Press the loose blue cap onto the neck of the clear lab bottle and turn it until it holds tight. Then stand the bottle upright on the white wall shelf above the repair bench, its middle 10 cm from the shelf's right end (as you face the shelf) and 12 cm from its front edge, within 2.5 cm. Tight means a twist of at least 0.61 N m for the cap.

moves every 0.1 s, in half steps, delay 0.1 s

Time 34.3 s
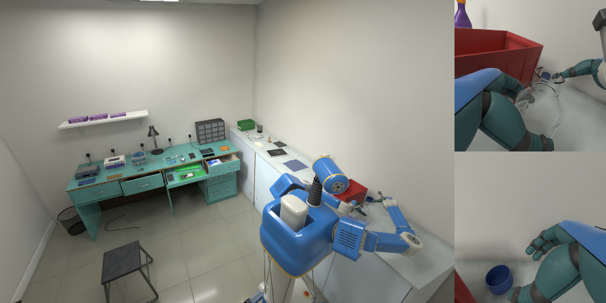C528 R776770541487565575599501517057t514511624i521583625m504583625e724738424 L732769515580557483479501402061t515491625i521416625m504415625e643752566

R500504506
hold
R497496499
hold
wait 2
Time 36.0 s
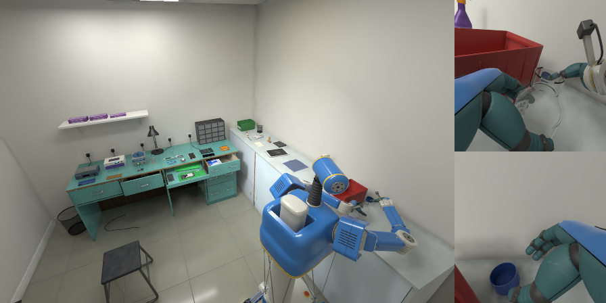C528 R776774547487564576599500517057t514511624i521583625m504583625e722740431 L732769514580557483479501402061t515491625i521416625m504415625e643752566

R489520538
R492516529 Lm501517497
R493510522
R494506513
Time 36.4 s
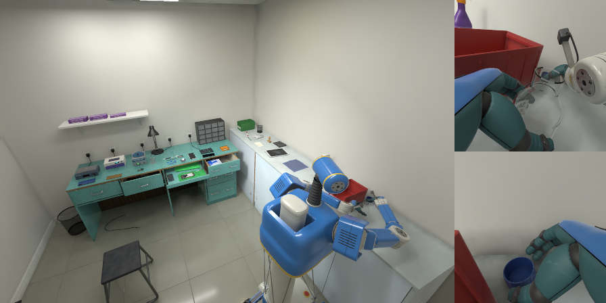C528 R774779554487564576599500517057t514511624i521583625m504583625e721741438 L732769515580557483479501402061t515491625i521416625m504415625e643752566

hold
R496500501500498500500
Rm499500501
hold
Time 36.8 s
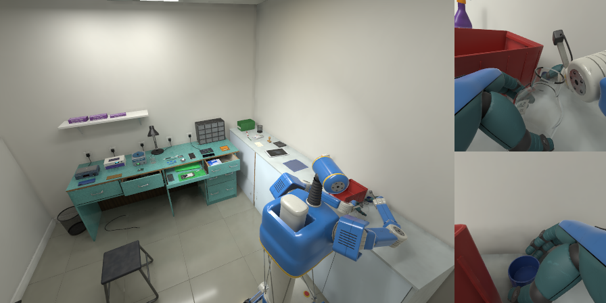C528 R774779555487564576598500517057t514511624i521583625m505583625e720741439 L732769514580557483479501402061t515491625i521416625m504415625e643752566

hold
Rt501506500i500495500m500495500
Rt501505500
Rt500505500i500495500
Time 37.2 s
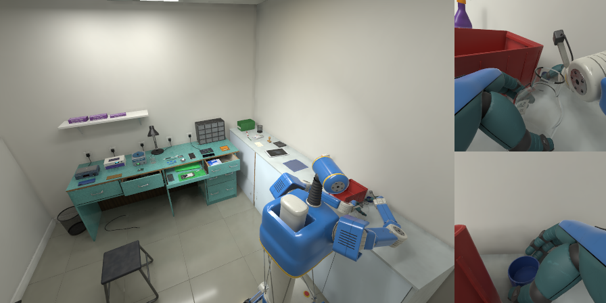C528 R774779555487564576598500518051t515514624i521580625m505581625e720741439 L732769515580557483479501402061t515491625i521416625m504415625e643752566

Rt500504500i500495500m499495500
Rt500504500i500495500m499495500
Rt500504500i500495500m499495500
Rt500499500i500499500m500495500
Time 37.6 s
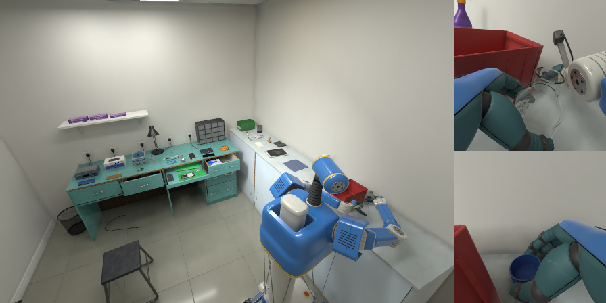C528 R774779555487564576598500518044t515517624i521575626m505577625e720741439 L732769515580557483479501402061t515491625i521416625m504415625e643752566

Rm500495500
Rt500501500i500499500m499500500
Rt501509499i500495499m499499499
Rt501516497i500490498m499497499
Rt501520496i500487497m500494498
R498496494t501518497
